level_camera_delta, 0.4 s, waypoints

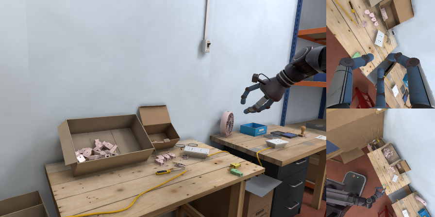R 333 108 801, -46 70 55, 44 -36 82, 38, tips 0 -27 146, 23 13 146, -23 13 146. Camera 392, 1 16 99, 100 -5 0

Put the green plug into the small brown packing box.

R500599500500500500499t500500500i500500500m500500500
